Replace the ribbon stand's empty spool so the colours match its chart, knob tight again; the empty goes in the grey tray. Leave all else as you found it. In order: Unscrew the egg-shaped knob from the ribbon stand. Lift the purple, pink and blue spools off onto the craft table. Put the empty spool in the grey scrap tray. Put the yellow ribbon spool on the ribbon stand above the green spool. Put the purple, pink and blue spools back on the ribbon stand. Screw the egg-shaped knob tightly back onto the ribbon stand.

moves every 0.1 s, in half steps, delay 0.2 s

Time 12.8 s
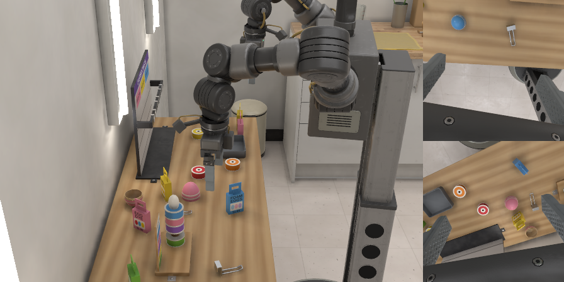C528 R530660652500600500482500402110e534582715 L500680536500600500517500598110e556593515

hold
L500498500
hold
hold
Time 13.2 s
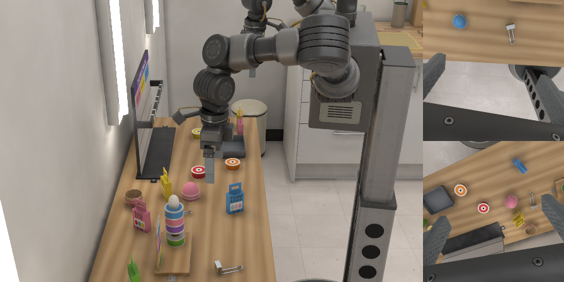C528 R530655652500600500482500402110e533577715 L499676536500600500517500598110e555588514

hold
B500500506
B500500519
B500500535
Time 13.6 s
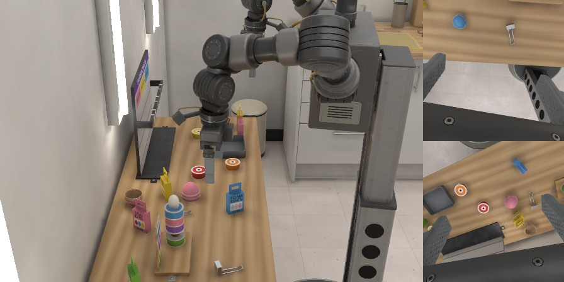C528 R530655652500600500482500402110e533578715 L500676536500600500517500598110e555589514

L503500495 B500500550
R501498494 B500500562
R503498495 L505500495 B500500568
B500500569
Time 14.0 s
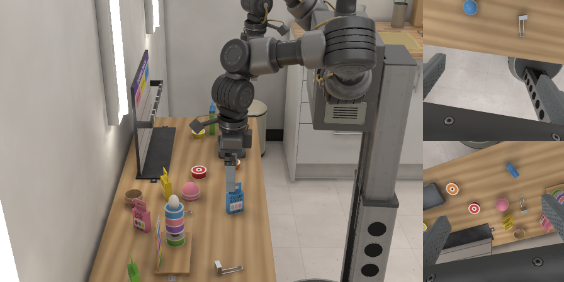C528 R530655643500600500494500400110e528578708 L513676524500600500506500600110e568589510

B500500566
R499500504 B500500559
B500500546
B500500531
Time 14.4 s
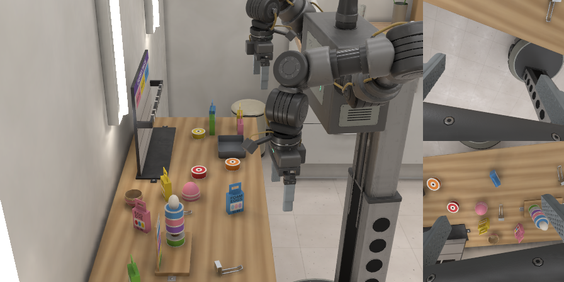C528 R534655627500600500514500401110e518577690 L541676507500600500486500599110e597589504

B500500515
R497500505 L493498505
hold
L497498504
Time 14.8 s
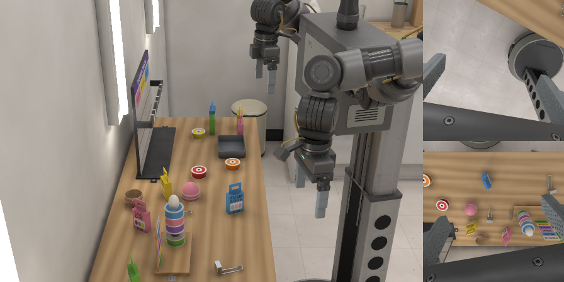C528 R536655621500600500522500402110e514578680 L553676502500600500478500598110e612589504

hold
hold
hold
hold
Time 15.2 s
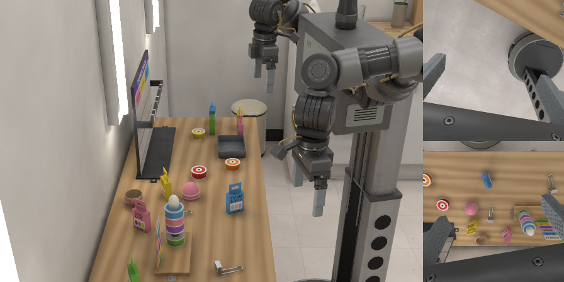C528 R535655622500600500522500402110e514578680 L552676503500600500478500598110e612589504

hold
hold
hold
L502502498
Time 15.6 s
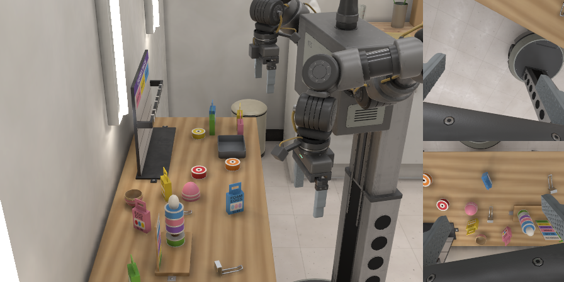C528 R535655621500600500522500402110e514578680 L552676502500600500478500598110e612589504

L505506497504502503500
L509514496505502503500
L511520494509504506500
L513528495511506506500
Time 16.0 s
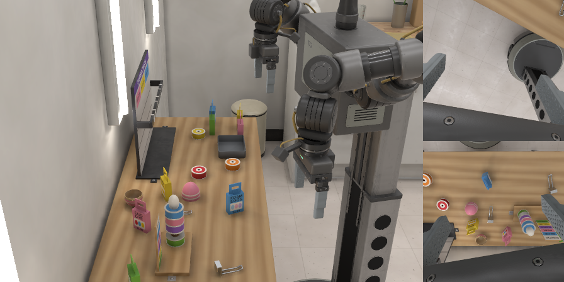C528 R535655622500600500522500402110e514578680 L552677502499600501479498598110e612589503

L513536496515508509500
L511546498516512511500
L507556505518514514500
L501564515520518514500
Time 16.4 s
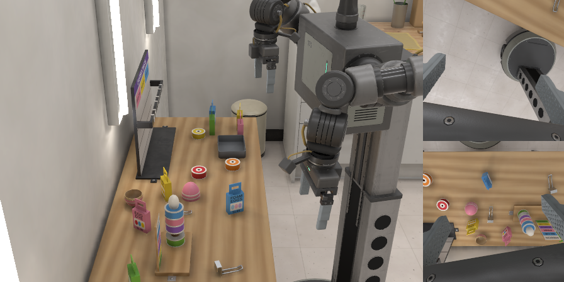C528 R535655622500600500522500402110e514578680 L555682501495600508483491598110e618597499

L495572525521522516500e524596470
L484578538523528519500e514612470
L471582553524534521500e502620472
L458584567524540523500e482620476
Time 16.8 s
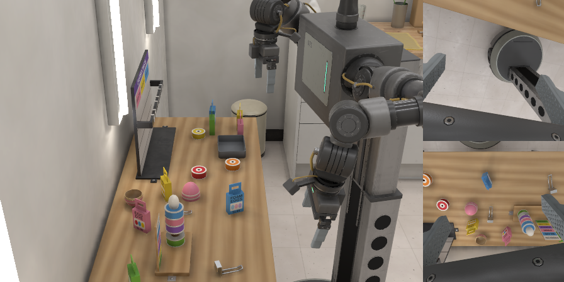C528 R536655621500600500522500402110e514577680 L555696504486596525499475597110e624613494

L447580583523544527500e463622482
L435576601521550529500e447622489
L424566617518556530500e423616497
L419556629516560532500e402600503
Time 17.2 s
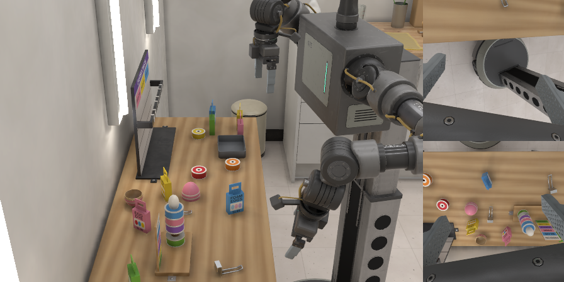C528 R536655621500600500522500402110e514578680 L546713518480587545531462587110e622637489

L415542638512566533500e385582512
L416530644507570536500e369568521
L420518645503574537500e359546531
L428510645498576538500e349526541
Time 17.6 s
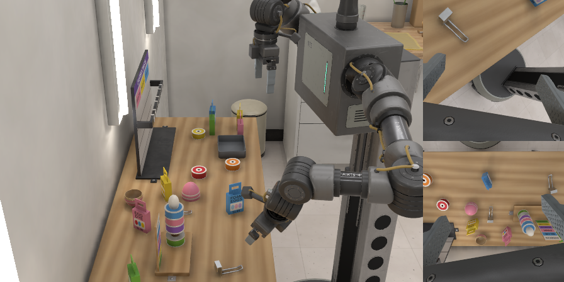C528 R536655621500600500522500402110e514578680 L532723541484578560567464565110e603658489

L436502636494578540500e347504549
L447498624490578539500e350482558
L454494609484578538500e356460565
L459492594480576537500e365446573
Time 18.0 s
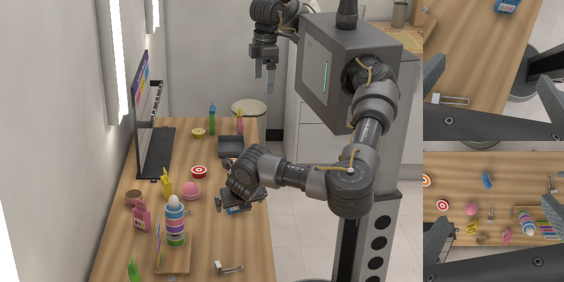C528 R535655621500600500522500402110e514577680 L515725572499577564598489514110e573664497

L464492576476574536500e381434576
L468492557475570534500e393422578
L470490539471566531500e407414579
L469488522470562527500e422408582
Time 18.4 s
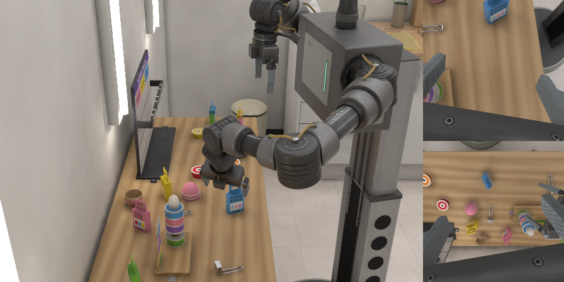C528 R535655622500600500522500402110e514577680 L507724590510586550592512462110e546655510

L467486510471556525500e438410577
L467484500471550523500e453418574
L469484494471546521500e464426568
L472484488472540517500e473432562
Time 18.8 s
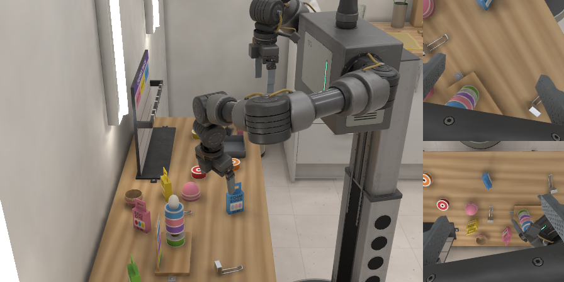C528 R535655622500600500522500402110e514577680 L502722594510595530568515428110e530637526

L473480484475532513500e481438555
L476482485480526510500e487452546
L480486488484520509500e491464535
L485490491489514506500e495474525
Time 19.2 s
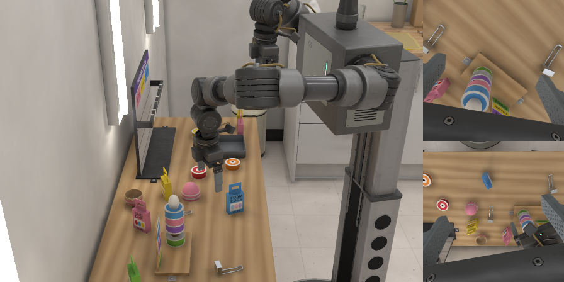C528 R535655622500600500522500402110e514578680 L495718591503600508541505409110e524623539

L493494495493508503500
L498496498
L500498498
hold
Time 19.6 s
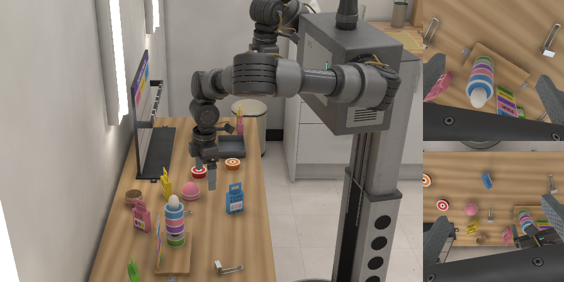C528 R535655622500600500522500402110e514578680 L492717590500600500533500406110e523618545

hold
hold
R485524501495524503474e494500511 L482500496500518502500
R469550504491550506500e479514514 L463500493500538502500
R452572505484574507500e460536515 L439500488500558500500
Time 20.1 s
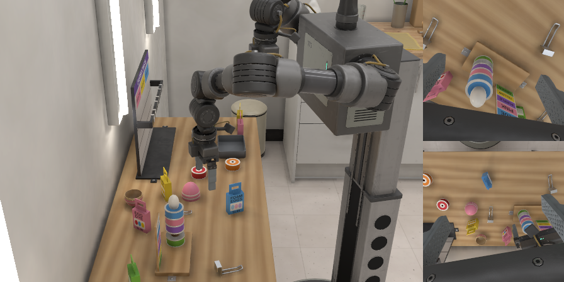C528 R535655621500600500521500402110e514578680 L492716589500600500532500405110e523618545

R444582505480584508500 L425500485500572500500
R440588506478590508500 L418500482500578500500
R442588507476592505500 L424500483500576500500e484510538
R444586505475590503500 L442498486500560502500e486514530
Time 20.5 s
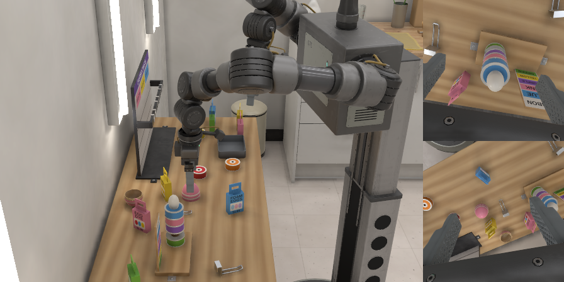C528 R526670622492599491471489405084e508583683 L480716586500600500491500400110e521617549

R444586505473590501500 L462498488500544502500
R444586505469590500500 L479498494500524502500
R444586505468588498500
R444586507464586495500
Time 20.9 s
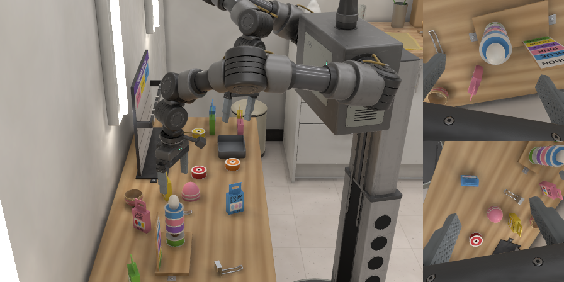C528 R514688623482597482421475444084e498597684 L469716584500600500454500411110e518619555

R444586507463586493500 L500500500500500500500
R444586505461584492500e469586520
R442586505459584490500
R444584505458582487500
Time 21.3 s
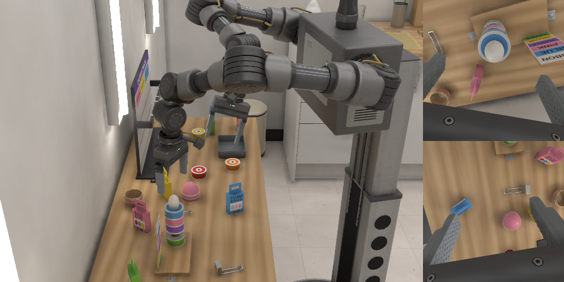C528 R503705624472592472404473504084e490614687 L469716584500600500453500412110e518619556

R444582507456578487500
R452572507460566488500e484604550
R462554507469552492500e492586539
R477530504483532495500
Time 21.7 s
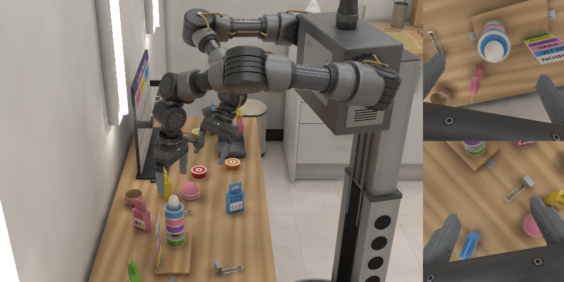C528 R492722625463586465420490560084e485634693 L469716583500600500453500412110e518619556

R492508498492512498500
hold
hold
hold
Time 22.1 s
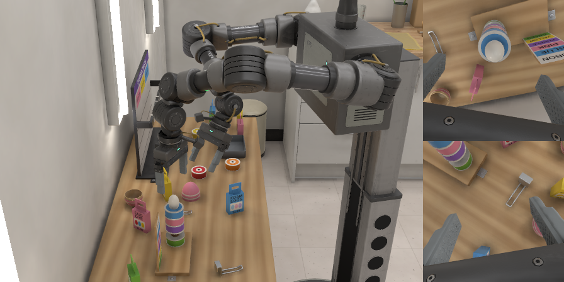C528 R488728626459583463433500574084e484645699 L469716584500600500453500412110e518619556

hold
L500526500500500500460e495528497
R500500500 L502552500500500500460e491548496
L502572498500500500460e488562500
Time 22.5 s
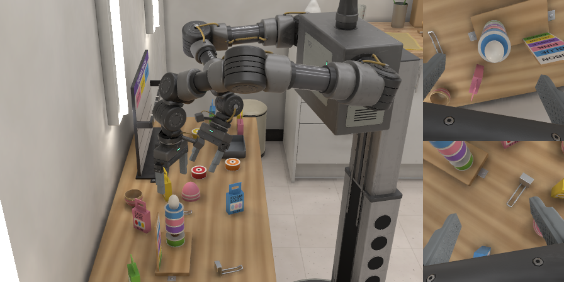C528 R488728626459583462433500574084e484645699 L469716584500600500453500412110e518619556

L498570498500500500463
L500568498
L500558500
L502538502
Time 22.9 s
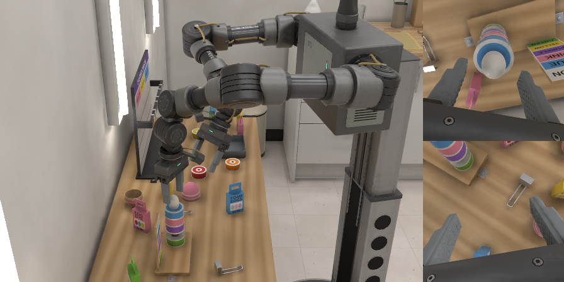C528 R488728625459583462433500574084e484645699 L469730583500600500453500412055e516629556

hold
hold
L500498498500500500465
hold
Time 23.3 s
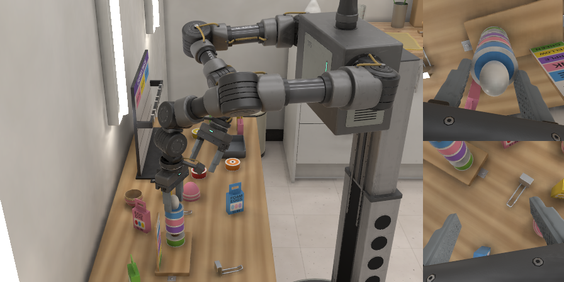C528 R488728626459583462433500574084e484645699 L469737584500600500453500412053e515635557

hold
hold
hold
hold
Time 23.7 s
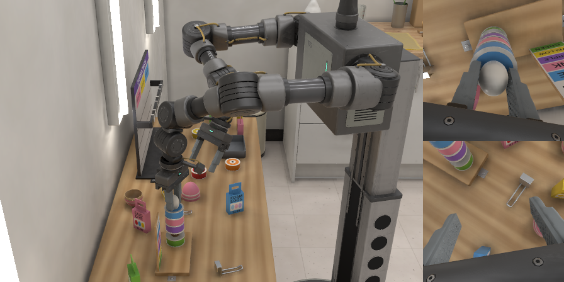C528 R488728626459583462433500574084e484645699 L469736583500600500453500412031e515635557

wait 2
L500500500500456500500
L500500500500412500500
L500500500500388500500
L500500500500388500500
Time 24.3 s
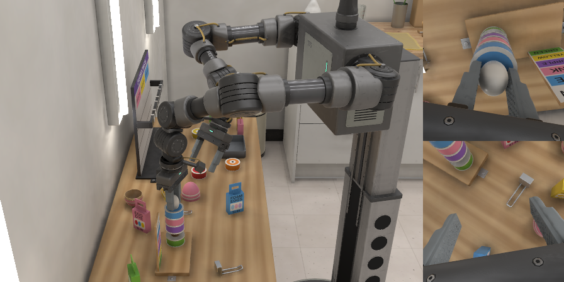C528 R488728626459583462433500574084e484645699 L469736583500600500470500405031e515636556

L500500500500386500500
L500500500500386500500
L500500500500384500500e501520494
L500500500500384500500e500508498
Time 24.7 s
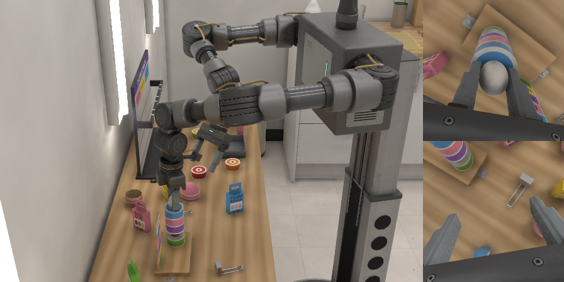C528 R488728626459583462433500574084e484645699 L469736583500600500545500411031e516641554

L500500500500386500500e498502500
L500500500500388500500e498500500
L500500500500386500500e498498500
L500500500500386500500
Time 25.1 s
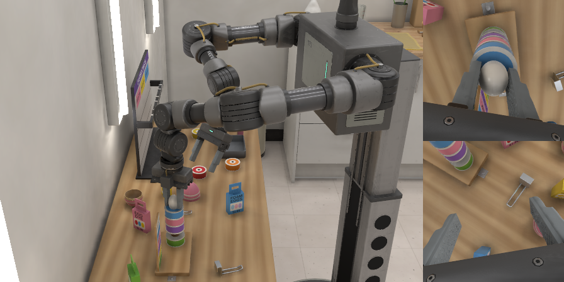C528 R488728626459583462433500574084e484645699 L469736583500600500595500469031e516644553

L500500500498386500500e501500504
L500500500500388500500e498496502
L500500500500386500500e498496502
L500500500500386500500e500498500
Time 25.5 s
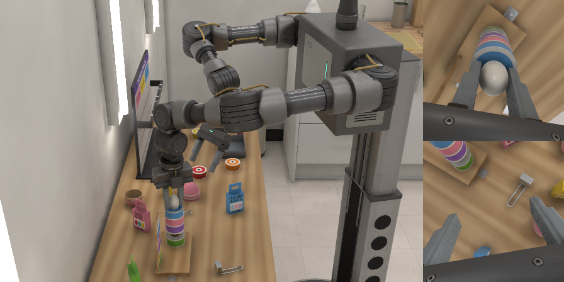C528 R488728626459583462433500574084e484645699 L469736583500600500589500546031e516644553

L500500500500386500500
L500500500500386500500e500500500
L500500500500386500500
L500500500500392500516
